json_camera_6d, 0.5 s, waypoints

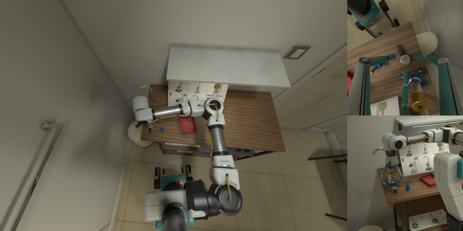R -170 64 950, 0 41 91, -53 -78 35, 60, tips 0 -36 199, 31 18 199, -31 18 200. Camera 945, 0 -41 -91
{"arm": {"position": [-0.170, 0.064, 0.950], "rotation": [-0.849, 0.483, -0.216, -0.529, -0.775, 0.346], "gripper": 0.060, "thumb": [0.000, -0.036, 0.199], "index": [0.031, 0.018, 0.199], "middle": [-0.031, 0.018, 0.200]}}

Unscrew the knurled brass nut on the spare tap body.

{"arm": {"position": [-0.167, 0.006, 0.886], "rotation": [-0.975, 0.204, -0.092, -0.224, -0.889, 0.400], "gripper": 0.060, "thumb": [0.000, -0.037, 0.199], "index": [0.031, 0.018, 0.199], "middle": [-0.032, 0.018, 0.199]}}
